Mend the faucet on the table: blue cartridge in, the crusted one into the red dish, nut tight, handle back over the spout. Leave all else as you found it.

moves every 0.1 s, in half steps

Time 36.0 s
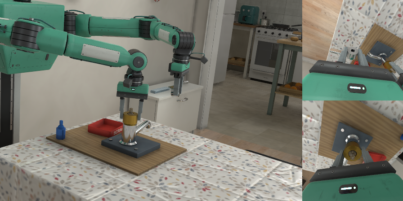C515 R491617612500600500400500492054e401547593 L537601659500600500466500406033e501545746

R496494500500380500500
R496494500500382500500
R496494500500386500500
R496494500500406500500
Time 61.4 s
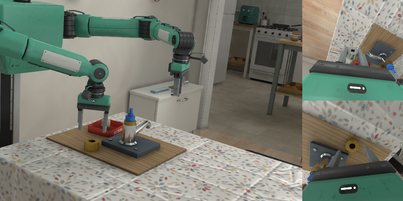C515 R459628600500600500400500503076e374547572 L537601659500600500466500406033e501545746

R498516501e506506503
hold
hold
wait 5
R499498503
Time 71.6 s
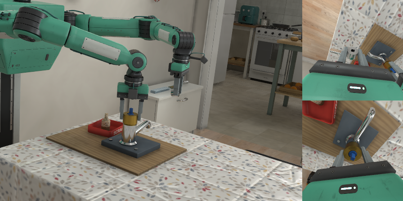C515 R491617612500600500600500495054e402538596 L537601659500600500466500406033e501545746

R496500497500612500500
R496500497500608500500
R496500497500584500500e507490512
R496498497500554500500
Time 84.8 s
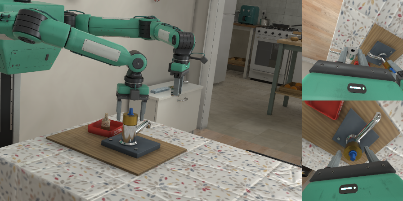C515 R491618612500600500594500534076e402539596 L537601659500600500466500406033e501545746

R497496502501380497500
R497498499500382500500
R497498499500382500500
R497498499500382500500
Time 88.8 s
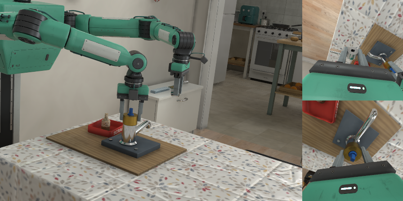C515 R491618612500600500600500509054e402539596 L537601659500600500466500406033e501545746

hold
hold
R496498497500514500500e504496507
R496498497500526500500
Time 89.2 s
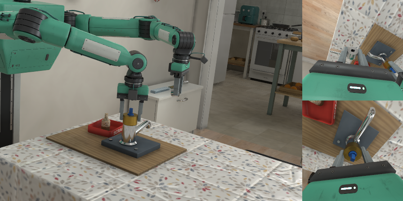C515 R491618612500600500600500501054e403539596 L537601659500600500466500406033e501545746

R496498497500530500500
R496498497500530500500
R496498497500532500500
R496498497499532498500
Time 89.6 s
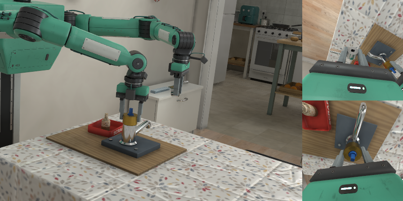C515 R491618612500600500597500477054e403538596 L537601659500600500466500406033e501545746

R496498497499530498500
R496498497500530500500
R496498497500532500500
R496498497500532500500
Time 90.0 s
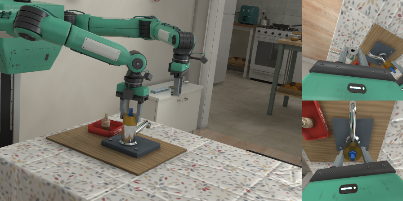C515 R491618612500600500589500455054e403537597 L537601659500600500466500406033e501545746

R496498497500532500500
R497498499500530500500
R497498499500524500500
R497498499500498500500
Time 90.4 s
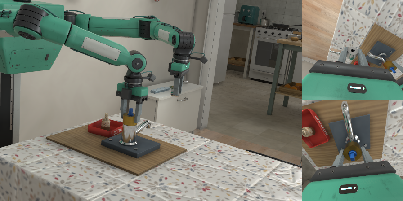C515 R491618612500600500581500442054e403536597 L537601659500600500466500406033e501545746

hold
hold
hold
hold
R497498499500494500522 L487492493499496503500
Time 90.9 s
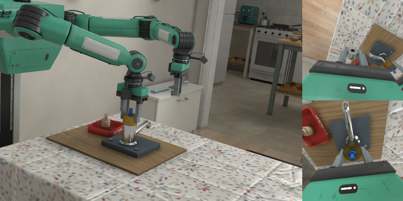C515 R491618612500600500582500443054e403536597 L537601659500600500466500406033e501545746

R497496499 L475486484497494506500
R496480500 L462476473497490511500
R497460502 L448468465494484515500
R497434502 L433458455493478520500
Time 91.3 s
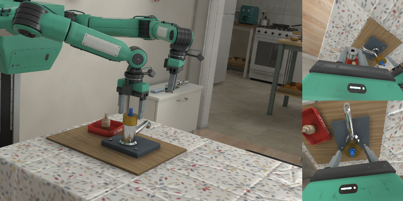C515 R491612612500600501584500445076e402534597 L528596653490599496476493403033e501545743

R496416500501496497500 L420452446491474525500e494494464
R492416498504488486500 L407442440492472532500e492494461
R485424497508478477500 L399434437495472537500e490494453
R477428497508468468500 L393430440502472540500e486494450
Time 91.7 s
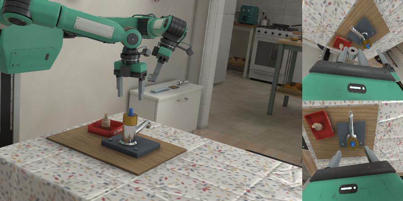C515 R489595612512599505589491456076e395525592 L508583639468594487500486401033e499543737

R475426500508462461500 L392426446505474541500e486494450
R469418506505462456500 L395420455507476542500e486496455
R465412511502462455500 L397416463510480543500e486496458
R458408514500464454500 L407420472512484542500e486496458
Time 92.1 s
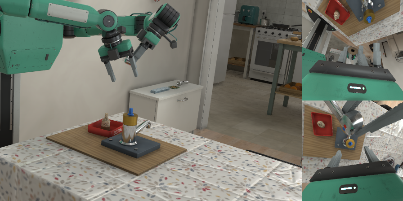C515 R483577613541590514591461482076e374519578 L485566629442580485520496402033e497541728

R454404516499466453500 L419428481513488536500e487496464
R447402520496466452500 L434438489512492530500e488498475
R444402522493468454490 L448448492509494525500e491498475
R444414522491474459500 L466464496507496517500
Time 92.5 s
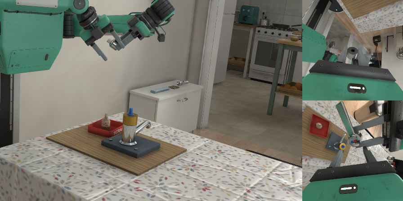C515 R471556617566572524573431505066e352519569 L472554626427567487525509404033e495540723

R446426523489478465500 L478478498506498510500
R454434528492480470500 L495494498
R455432534493480472500
R460436539495480475500
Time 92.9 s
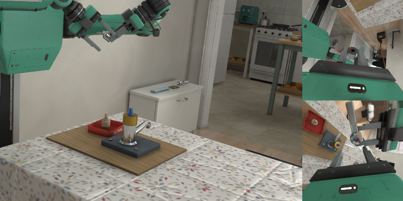C515 R464546619575561524560421515066e340520566 L468550627425566489522508403033e494539722

R463442541497478479500 L529528491509486500500
R483484510
R497498504502494495500 L498500501
hold
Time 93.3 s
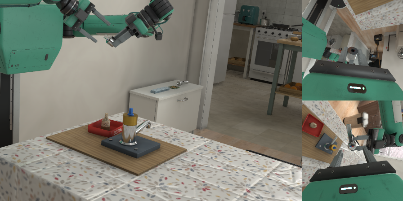C515 R460542621577556529553417520066e335521565 L470552626425565488525511404033e494540721

hold
R499498503
hold
hold
hold
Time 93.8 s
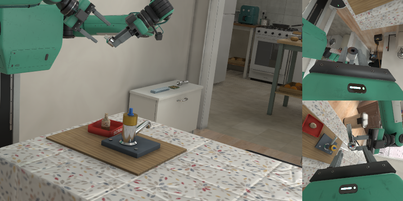C515 R460542621577556530553417520066e335522565 L470552626425565488525511404033e494540721

hold
hold
R501498506 L500500504
hold
hold
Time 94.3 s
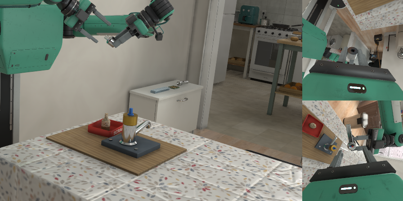C515 R461542622577556530553417520066e336522565 L471552626425565488525511404033e494540722

hold
R504506511
R512514518
R521522521
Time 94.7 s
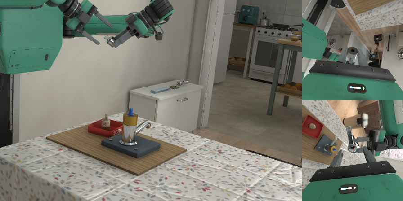C515 R462544624577556530553417520066e337521565 L471552626425565488525511404033e494540722

R527524519500502500500e533494507
R529522518
R529520518
R525518516
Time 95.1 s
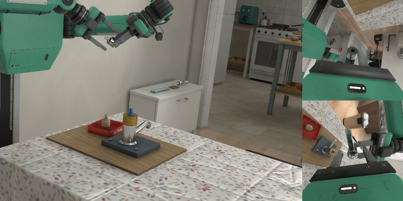C515 R469549627577556529553417519066e345520567 L471552626425565488525511404033e494540722

R519516510500500500500
R510508506
R505506504501500502460
R502504503499500503460
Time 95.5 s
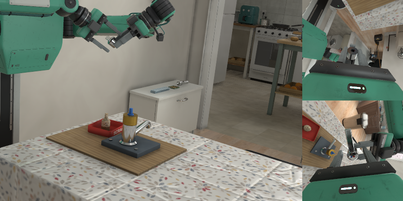C515 R471550628578555530552416518054e347521567 L471553626425565488525511404033e494541722

R504504503499500503460
R503510505499500503460
R501512506497500504460
R500512504497500504460
R500510504497500504460
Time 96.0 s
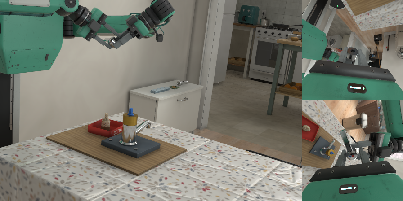C515 R471550628578554530551416518041e347521567 L471553626425565487525510404032e495541722

hold
hold
hold
hold
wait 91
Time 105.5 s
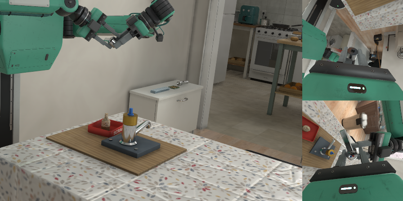C515 R471550628578554530551416518040e347521567 L471553626425565487526510404032e494541722

R501510506496500505510
hold
hold
hold
R500504504
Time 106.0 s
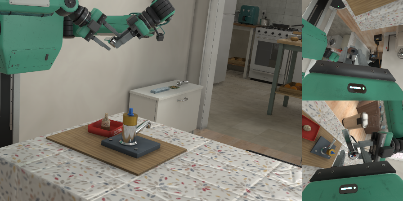C515 R471550628578555529552417518050e347521567 L472553627425565488525511404032e494541722

R493498499
R488492495499500503500
R489490492504502503500
R493490492506504503500
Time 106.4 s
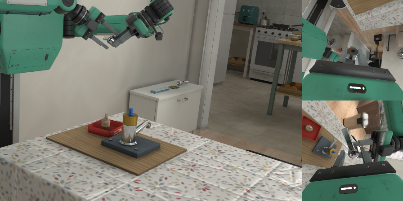C515 R469549626577556530554417516050e345521566 L471552626425565488525511404032e494540722

R498494497504506503500
R504498500503504501500
R506502503
R507504505 L499498503
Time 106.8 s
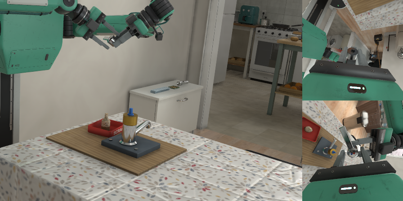C515 R470549625577556529555417513050e345521566 L471552626425565488525511404032e494540722

R506504506
R503504505
hold
R499498503
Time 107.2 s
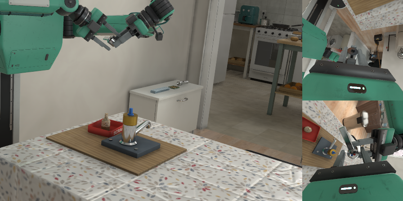C515 R471550626577556529555417513050e346522567 L471552626425565488525511404032e494540722

R499498503500500500460
R499498503500500500460
R499498503500500500460
R497498502500500500490
R497498502500500500490
R498498501500500500490
hold
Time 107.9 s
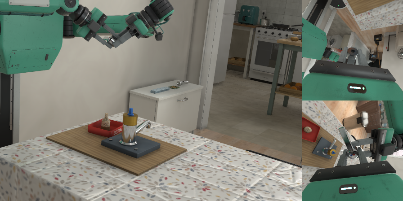C515 R471550626577556530555417513033e346522567 L471552626425565488526511404032e494540722

hold
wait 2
L499498503500500500534
hold
hold
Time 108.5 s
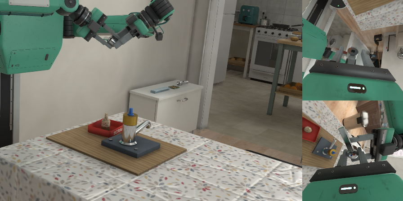C515 R471550626577556529555417513033e346522566 L471552626425565488526511404066e494540721

R497498504
R492494502 L502494503
R482486496 L515482506
R479486491500502504500 L533478509498500497500
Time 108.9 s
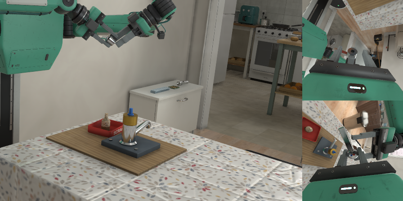C515 R469549625577556529555418513033e345522566 L473550627425565488525511404066e494539721

R494504485502508512500 L551488513495502491500
R518528479507514521500e528490509 L563514515493504483500e498488501
R537550477509520529500 L574552518489506472500e505498518
R547564474508526535500 L581580526486510462500e513512527
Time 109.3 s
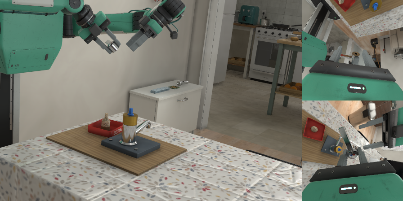C515 R473556620569568524570429501033e349519568 L488557630437576485523500403066e494537723

R551576472508530539500 L587592534486516458500e514518533
R549582473510534543500 L591594541489520456500e513518536
R543582474508536544500 L593592547492524456500e512516539
R537580477506538544500 L594588553496528456500e511516535
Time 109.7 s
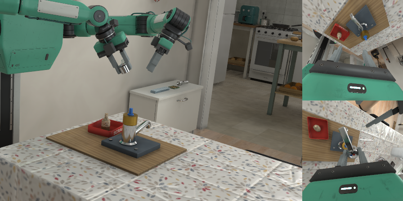C515 R484575613548586514586456476033e367519575 L509578639462592487504488401066e498541732

R533576481504540544500 L593582560499530457500e511514535
R529572486501540543500 L590574562502532458500
R524564494499540539500 L582564562505530463500
R516552500497538536500 L570556555507528471500
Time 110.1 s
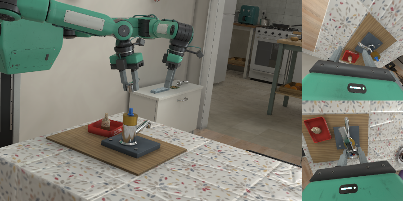C515 R491590611521598505585484449033e387521586 L528594652488599495478493403066e500544741

R507534505498536533500 L555546545506524478500
R499518507497532527500 L542532534505518484500e501502511
R495512507496524521500 L526520522504512486500e500498504
R495516507497518515500 L514508513502506492500
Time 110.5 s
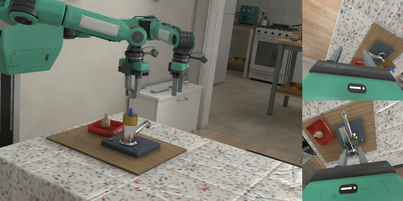C515 R491595612502600500573498432033e398524596 L537601659499600500466500406066e501545746

R497526504499510507500 L503502505501502497500
R497534499
R497532499
R496522500
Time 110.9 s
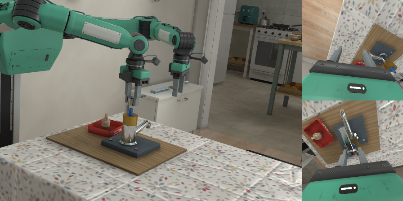C515 R491603613500600500571500430033e401528598 L537601660500600500466500406066e501546746

R497510502
hold
hold
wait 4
R494496497 L496496497
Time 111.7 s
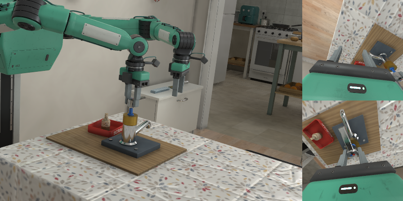C515 R491603613500600500571500430033e401528597 L537601660500600500466500406066e501546746

L495496496
hold
L496498500
hold
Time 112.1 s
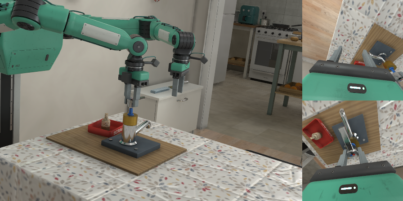C515 R491603612500600500571500430033e401528597 L537601659500600500466500406066e501545746

hold
R497498499500502500500
R497500499
R498504501500502500500
R498508501
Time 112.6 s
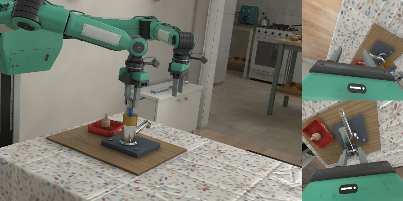C515 R491604612500600500570500429033e401529597 L537601659500600500466500406066e501546746

R497510499
R497508499
R496508500
R496508500
